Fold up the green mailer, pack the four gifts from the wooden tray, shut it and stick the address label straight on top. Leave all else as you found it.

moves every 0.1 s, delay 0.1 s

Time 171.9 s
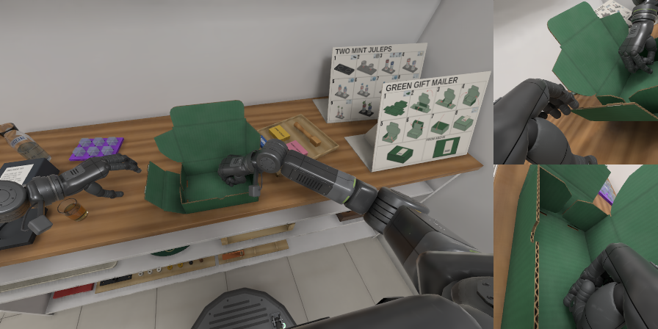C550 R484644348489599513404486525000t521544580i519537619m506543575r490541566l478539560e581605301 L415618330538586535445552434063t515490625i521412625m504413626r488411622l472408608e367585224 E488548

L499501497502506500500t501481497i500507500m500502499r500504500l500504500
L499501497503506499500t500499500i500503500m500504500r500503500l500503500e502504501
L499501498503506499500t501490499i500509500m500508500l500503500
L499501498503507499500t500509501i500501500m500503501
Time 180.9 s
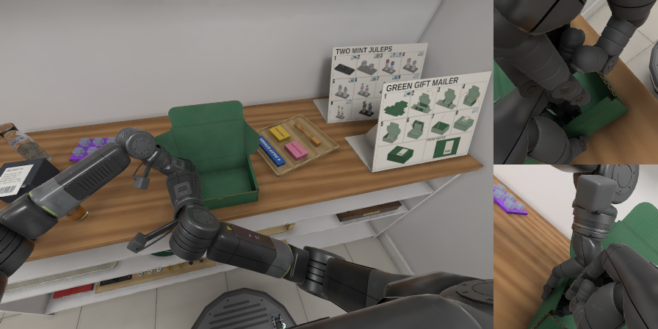C550 R453621324481588543465453581000t521544580i517548625m506543575r490541566l478539560e541627276 L449639336481598497404481480013t516464623i522436626m504436625r488437621l472439609e391588273 E488548

Lt504470486
Lt504469485i498522491r501505499
hold
Lt504468483i499523490m501511495
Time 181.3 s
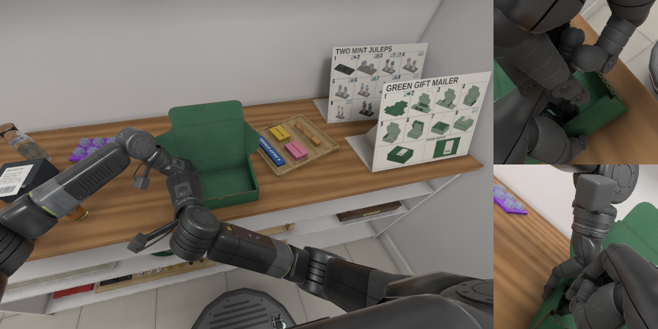C550 R453621324481588543465453581000t521544580i517548625m506543575r490541566l478539560e541627276 L449639336481598497404481480012t516463623i520436626m504436625r488438621l472439609e391588273 E488548

hold
R500503500 Lt504469484r500505498
R499509499500498500500
R499514499
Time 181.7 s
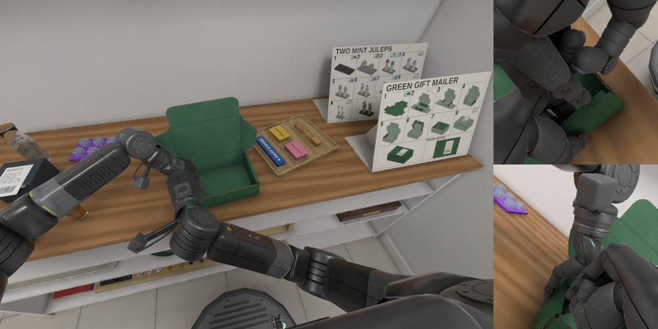C550 R453622324481588543464453581000t521544580i517548625m506543575r490541566l478539560e541627275 L449639336481598497404481480010t516462622i517436625m504437624r488440621l472439609e391588273 E488548

R500514499
R501510499
Ri500501500 Lt503471485i503524490m500509496
R501506500
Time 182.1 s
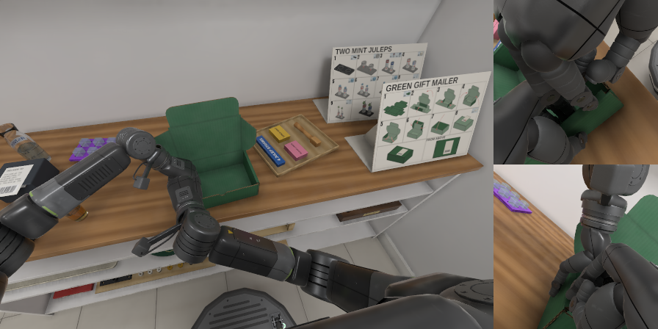C550 R452626324480588543463453580000t521544580i517549625m506543575r490541566l478539560e543628275 L449639337481598497404481480009t516461622i518437625m505438624r488440621l472439609e391588273 E488548

Ri500498500
Ri500498500 Lt502471485i494522491m500508497r500502500l500502500
Ri500502501
Ri500497499 Lt502477490i495517493m500505498
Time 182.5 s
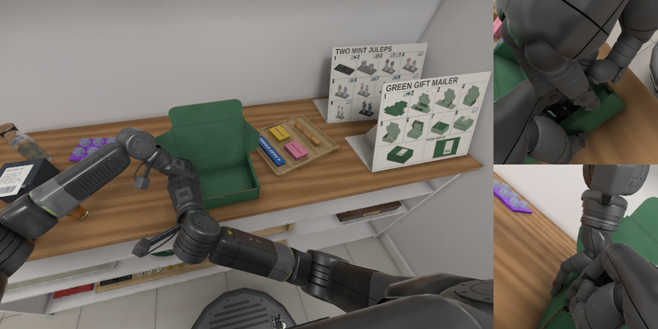C550 R452626324480588543463453580000t521544580i517549625m506543575r490541566l478539560e543628274 L449639337481598497404481480005t515460622i523440625m504440624r488441621l472440609e391588273 E488548

R502507501i500498499 Lt502492497i502506498m500502499r500501499l500499500
R503510502i501497499 Lt502501500i506500500m501500500r500500499l500498500
R504513501 Lt502501500i504499500m500499500r500499500l500497500
R505515502i501496499 Lt501501499i502499499m500498499r500498500l500497500
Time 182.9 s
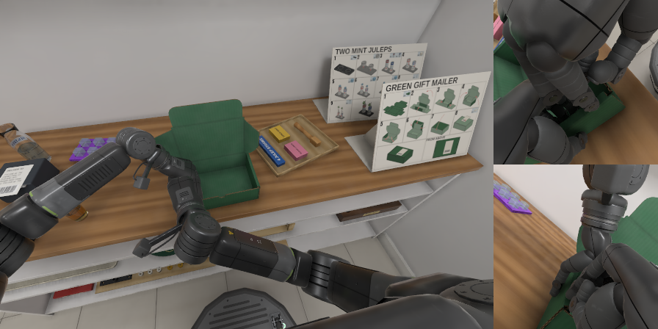C550 R453626324479588544463452580000t521544580i517549625m506543575r490541566l478539560e543628274 L449639337481598497404481480008t515462622i526439625m504439624r488441620l472439609e391588274 E488548

Ri500496499
R503513503 Lm500499500
Ri501495498 Lm500502500
Ri501494498
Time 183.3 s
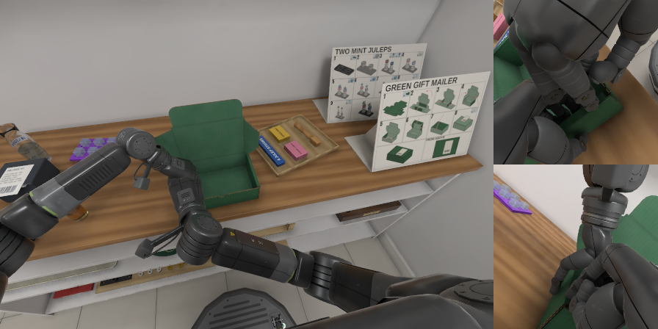C550 R453627324479587544463451579000t521544580i517550625m506543575r490541566l478539560e544629274 L449639337481598497404481480011t516463621i527437624m504438623r487439620l472437609e391588274 E488548

hold
Lt501499500
Ri501493498
hold
Lt499508503i497499501m500499502r500500501l501504500
Li494502501m500501502r500502501l501506500
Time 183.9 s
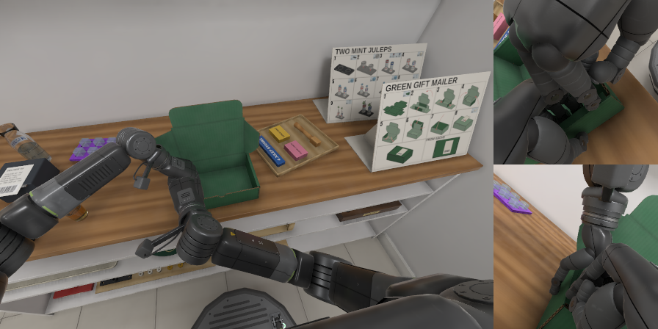C550 R453627324479587544463451579000t521544580i517549625m506543575r490541566l478539560e544629274 L449639337481598497404481480010t517463622i527438624m504439623r487439620l472437609e391588274 E488548

Ri501493498 L500499501500499500500i495503501m500502502r500503501
R503510502 Li497505500m500504500r500504500l500506500
R503509502i501494498 L499500501500498500500i499506500m500500499r500505500l500505500
R503509502i501493497 Lt501485496i500508497m500504498l500500499
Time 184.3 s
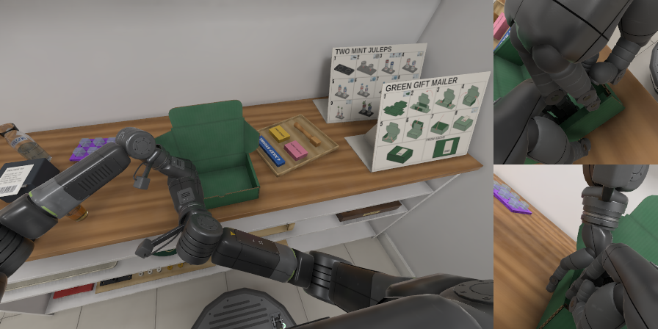C550 R453627324479587544463451579000t521544580i517549625m506543575r490541566l478539560e544629274 L449639337482598497404481480016t515470624i521439626m504440626r487441622l472443609e390588274 E488548

Ri501492497 Lt503470489i499515494m500508497r501504498l500498500
Lt504463481i499520490m501511495r501506497l500498500
L498500500t504469483l500501500
Lt504469483i498522490m501512495l501502499
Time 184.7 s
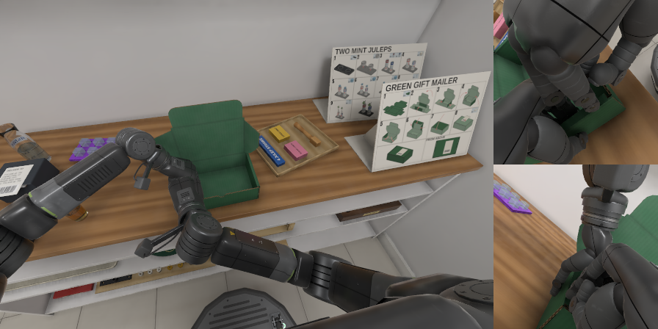C550 R453627324479588544463452580000t521544580i517549625m506543575r490541566l478539560e544629274 L449639337482598497404482479005t516461622i521442625m504442625r488443622l472443609e390588273 E488548

hold
Ri501492497
Li494521490
hold
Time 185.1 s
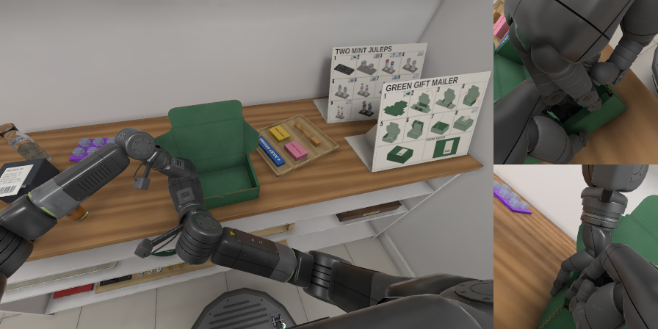C550 R453627324479588543463452580000t521544580i517548625m506543575r490541566l478539560e544629274 L449639337482598497404482478004t518461623i526443625m505443625r488443621l473445608e390588273 E488548

hold
hold
R504511501 Lt502475488i498517493m500509496r500503499
R503513501i501492497 Lt501482493i499513495m499507497l500499500
R503515501 Lt500489496i500510497m499505498r500502499
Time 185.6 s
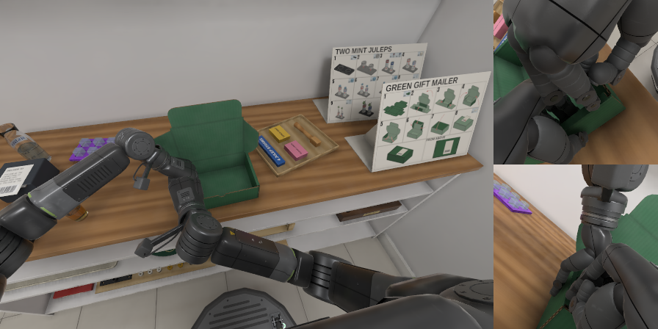C550 R453627324479587544463452579000t521544580i517548625m506543575r490541566l478539560e544629274 L449639337482598497404482479004t516461623i520442625m505442625r487443622l473445608e390588273 E488548

R503516501 Lt500492497i500508497m500504498
Lt500494499i499506498l499499501
Lt500496499i499505498m500503499r501501500
Lt500497499m500503499
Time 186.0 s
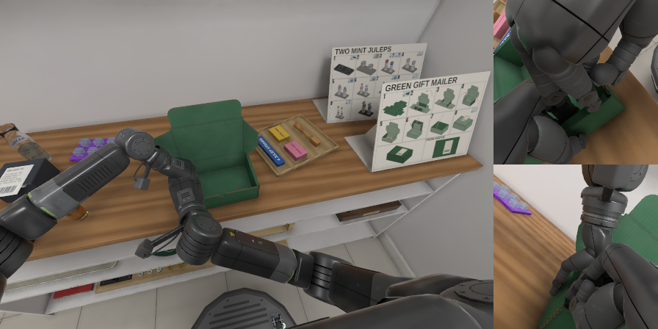C550 R453627324478587544464451579000t521544580i517549625m506543575r490541566l478539560e544629274 L449639337482598497404482478006t516463624i521441625m504442625r487443621l472443609e390588273 E488548

Lt500498499i500504499l500501500
hold
Lt500499500
Lm500502499
Li500504499r500501500
hold
R503513502498500498500 Li500503499
R504507502498499498500
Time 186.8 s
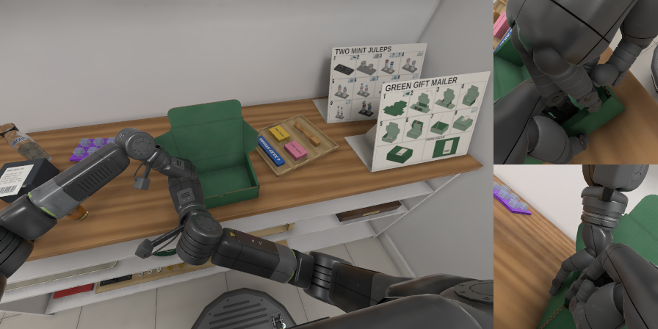C550 R453627324478587544464451579000t521544580i517549625m506543575r490541566l478539560e544629274 L449639337482598497404482478008t516464624i521441626m504442625r488443622l472444609e390588273 E488548

R505500502498498498500
R506494502498497498500i502491496e505496509
R505492502i501492497
R504494501i501495498 Lr500501499
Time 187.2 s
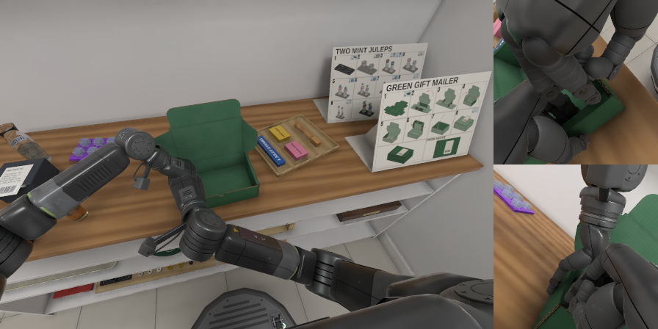C550 R454626324479588542460453579000t521544580i518541622m506543575r490541566l478539560e546628275 L449639336482598496404481478008t516464624i521442625m504442625r488443622l472444609e390588273 E488548

R502500500i499504502
R501508499 Lt500497499
R501510499i500502501
R501507499i500502501
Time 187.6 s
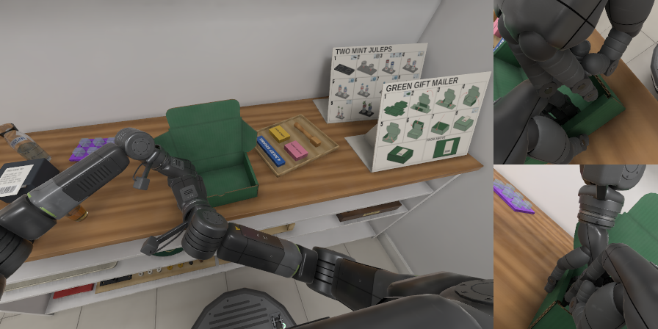C550 R454627325479588542460453579000t521544580i518545624m506543575r490541566l478539560e547628276 L448639336482598496404481478008t516464624i521442625m504442625r488444621l472444609e390588273 E488548

Ri500503501
Ri499503501
hold
R501499500
R499493500500499500500
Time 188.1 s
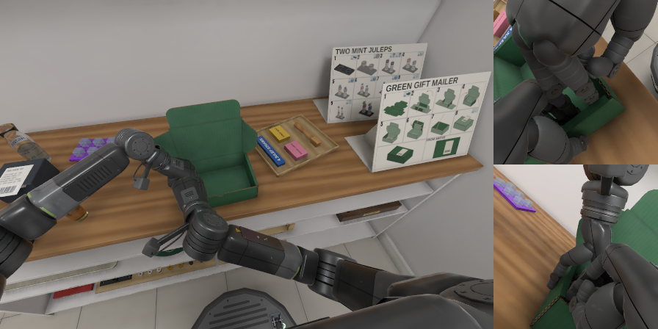C550 R455628324479588542460453579000t521544580i517548625m506543575r490541566l478539560e547628275 L448639336482598496404481478008t515465624i521442625m504443624r488444621l472444609e390588273 E488548

R497489501
R497495500
R499506500i500499500
R501508499
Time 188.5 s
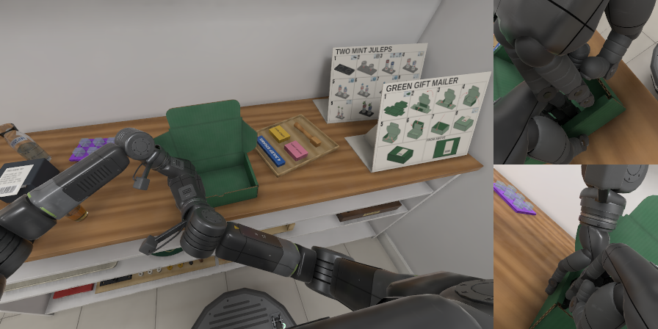C550 R454626325478588541459453578000t521544580i517549625m506543575r490541566l478539560e546628276 L448639336482598496404481478008t515465624i521442625m504443624r488444621l472444609e390588273 E488548

hold
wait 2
R501506500i500497499 Lt501498500i500501500
R501507500 Lt499500500i500499500m500500501
R501508500 Lt500501500m500499500r500499500l500499500
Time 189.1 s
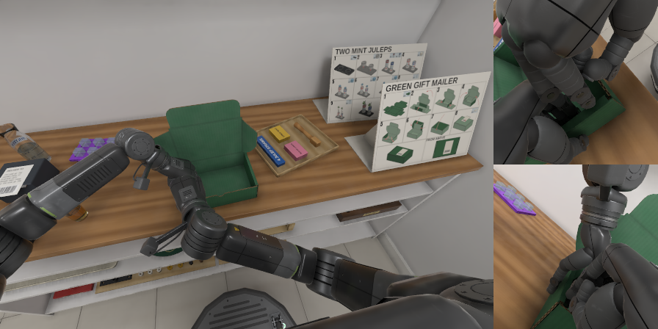C550 R453627325478588542460452578000t521544580i517549625m506543575r490541566l478539560e546628275 L448639336482598496404481478008t515465624i521442625m504443624r488444621l472444609e390588273 E488548

Ri501497499 Lt500502500i500498500m500498500r500498500l500498500
R501509501i501496499 Lt500502500i500497500m500497500r500497500l500497500
R501510501 Lt500503500i500497500m500496500r500496500l500496500
R501512501i501495498 Lt500506500i500493500m500493500r500491500l501492500
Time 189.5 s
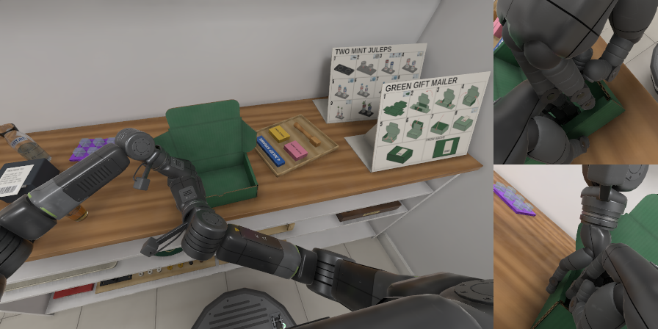C550 R453627325477588542460452578000t521544580i517550625m506543575r490541566l478539560e546628275 L448639336481598496404481478012t515467624i521440625m504441625r488442621l472442609e390588273 E488548

R501514500 L500496501m500494500l501492500
R501516500 L502482500l500492500e497490503
R501518500 L503466500500499500500m500498500r500498501e495484505
L502458500500498499500e493482505
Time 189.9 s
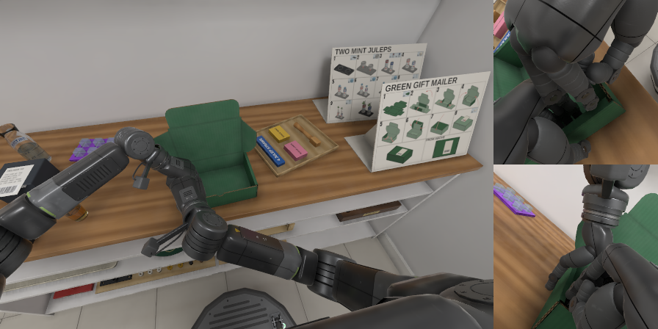C550 R453627325476587543460451577000t521544580i517549625m506543575r490541566l478539560e547629275 L449637336481598496404481478024t515473624i521433625m504434625r488433621l473433609e390587274 E488548

L498461499499495498500r500499500l500499500
Ri500495498 L492470499499491497500t500501500
L487478499499487496500
L482485499499484495500
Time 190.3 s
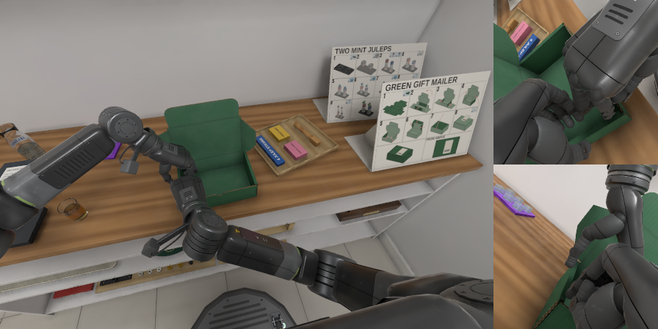C550 R453627325476587543460450577000t521544580i517549625m506543575r490541566l478539560e547629275 L448622336484599495405483472025t515473624i521433625m504433625r488432621l473431609e386581274 E488548

L480489498498482494500
L479491498498481494500
L479491498499481494500
Ri501494498 L479491498499482494500
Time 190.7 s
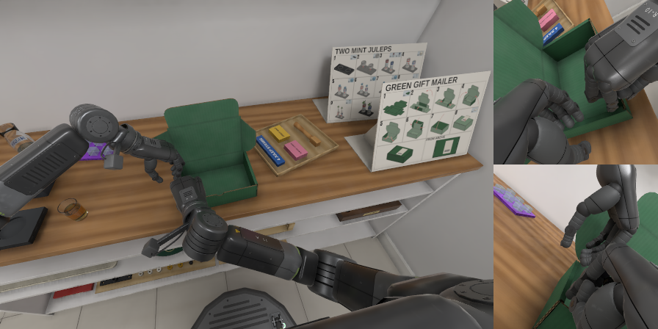C550 R453627325476587543460450577000t521544580i517549625m506543575r490541566l478539560e547629275 L441617334493599491413489451026t515474624i521433625m504433625r488432621l473430609e380580267 E488548

L479490498499482494500
L479490498499481494500
R502516501 L479491498499481494500
R502510501 L480491498499482494500
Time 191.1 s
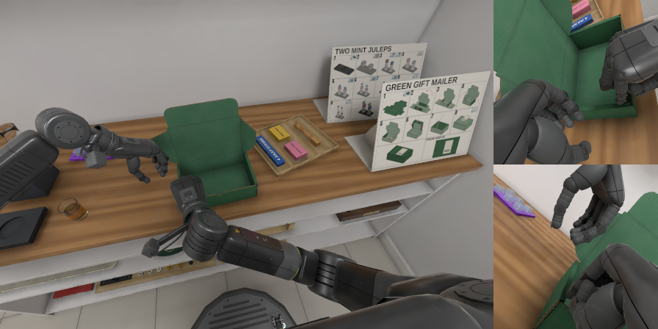C550 R453627325476587543460450577000t521544580i517549625m506543575r490541566l478539560e547629275 L433613333503599489428495431026t515474624i521433625m504433625r488432621l473430609e374578258 E488548

R502504501e500497504 L480491498498482494500
R501503501i501493497 L480490497498481494500
Ri501493497 L481491497499482494500
Ri501496498 L488494497500488496500
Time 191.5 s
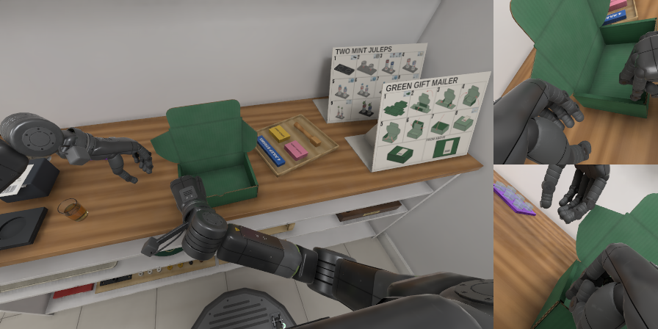C550 R454627325478588542460452578000t521544580i517548624m506543575r490541566l478539560e547628276 L426610331514598490447499415026t515474624i521433625m504433625r488432621l473430609e370576249 E488548

hold
hold
hold
hold
